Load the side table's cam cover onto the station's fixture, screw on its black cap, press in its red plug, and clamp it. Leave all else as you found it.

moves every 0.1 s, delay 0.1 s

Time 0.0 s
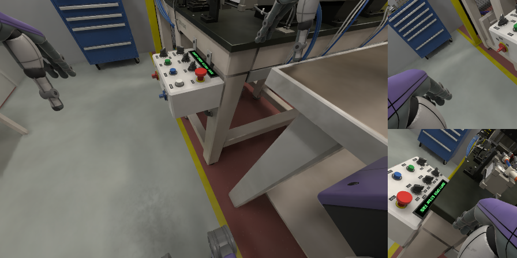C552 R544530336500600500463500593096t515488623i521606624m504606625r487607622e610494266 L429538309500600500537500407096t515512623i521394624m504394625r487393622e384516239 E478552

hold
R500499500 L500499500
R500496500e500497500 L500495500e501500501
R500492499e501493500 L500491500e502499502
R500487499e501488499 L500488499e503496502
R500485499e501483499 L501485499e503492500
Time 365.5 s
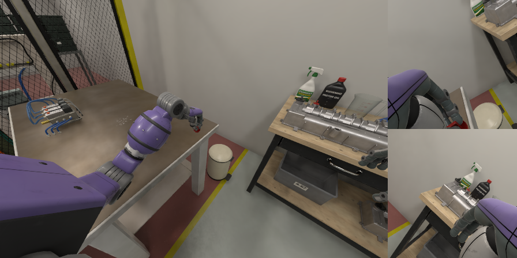C539 R601571292509598518542480588071t515504624i521590625m504590626r488590621e607569202 L499595370511599513442517420000t516459622i523443624m506444624r490457556e435589300 E526539

L508484448505517496500
L507486454505515496500
L506488462504513497500
L505490469502511497500
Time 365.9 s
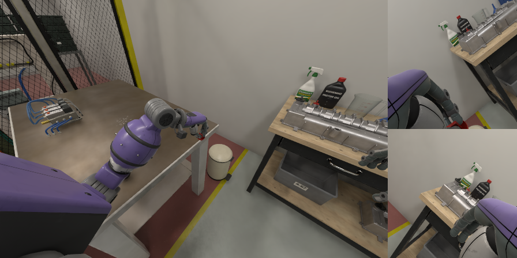C539 R601571292509598518542480588071t515504624i521590625m504590626r488590621e607569202 L502589350520596517427527437000t516459622i523443624m506444624r490457556e427593293 E526539

L504492477502508498500
L502496488501504499500
hold
hold
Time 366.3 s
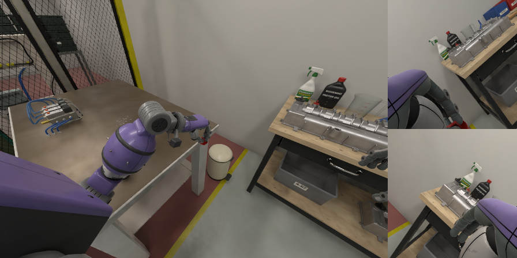C539 R601571292509598518542480588071t515504624i521590625m504590626r488590621e607569202 L504586342524595518422530445000t516459622i523443624m506444624r490457556e424594290 E526539

L500500500
hold
Rt500498501i501502501m500501500r500499500
Rt500493501i502507501m501505500r500484497
Rt500488500i502511500m502511500r501458479
Rt500487498i502510498m502514499r502455459
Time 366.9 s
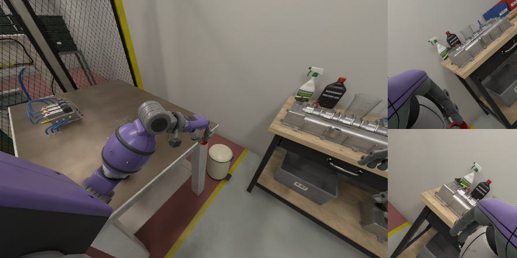C539 R601571292509598518542480588077t515501625i522594626m504591626r488586621e607569202 L504586341524595518422530445000t516459622i523443624m506444624r490457556e424594290 E526539

Ri501508498m502511499r502471451
hold
hold
Rr500500496
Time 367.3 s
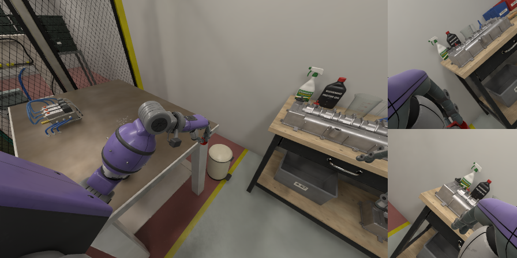C539 R601571292509598518542480588096t515488623i523605625m507606625r490540570e607569202 L504586341524595518422530445000t516459622i523443624m506444624r490457556e424594290 E526539

hold
hold
B499500502
B498500507
B497501514
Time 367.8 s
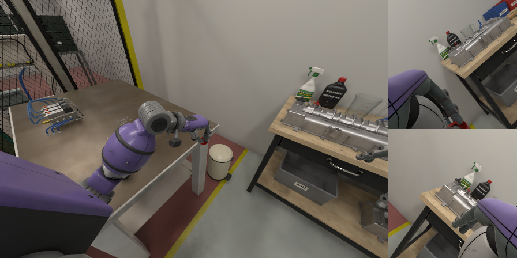C539 R601571292509598518542480588096t515488623i523606624m507606625r490540566e607569201 L504586341524595518422530445000t516459622i523443624m506444624r490457556e424594290 E526539

B495501522
B493501530
B492502539
B490502546
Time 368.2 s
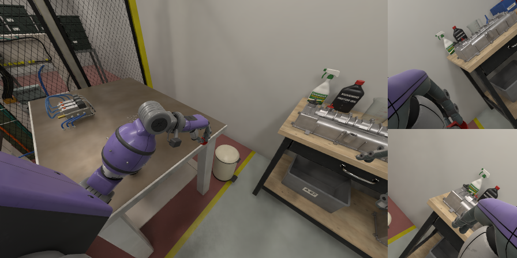C539 R601571292509598518542480588096t515488623i523606624m507606625r490540566e607569200 L504586341524595518422530445000t516459622i523443624m506444624r490457556e425594291 E526539

B489502552
B488502558
B486503564
B484503571
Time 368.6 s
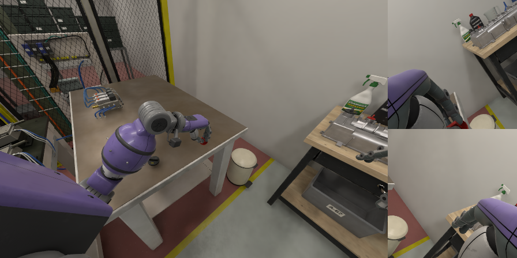C539 R601571292509598518542480588096t515488623i523606624m507606625r490540566e607569199 L504586341524595518422530445000t516459622i523443624m506444624r490457556e426594292 E526539

B484503574
B483502578
B483502581
B482503584
